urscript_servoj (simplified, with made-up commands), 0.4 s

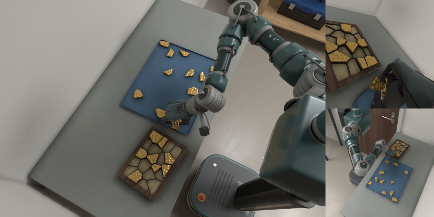R joints 80 41 -103 135 35 -74 81, 399 -4 913, -1 0 -100, 92 40 -1, 15, tips 17 26 107, 17 66 108, 7 45 64, -10 43 56, -22 41 51. Torso joints 711. Base. Camera 299 309 1759, 19 -38 -91, -89 -45 0
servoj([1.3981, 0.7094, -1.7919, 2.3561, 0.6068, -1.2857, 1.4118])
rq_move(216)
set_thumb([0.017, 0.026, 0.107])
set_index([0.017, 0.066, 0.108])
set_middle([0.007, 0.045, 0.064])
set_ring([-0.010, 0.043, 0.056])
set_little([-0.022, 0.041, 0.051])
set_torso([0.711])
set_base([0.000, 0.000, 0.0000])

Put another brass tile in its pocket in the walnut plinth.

servoj([1.2929, 0.2140, -1.7540, 2.2404, 0.6513, -1.9045, 2.0768])
rq_move(255)
set_thumb([0.018, 0.039, 0.102])
set_index([0.020, 0.053, 0.102])
set_little([-0.021, 0.041, 0.052])
set_base([0.000, 0.000, 0.0001])
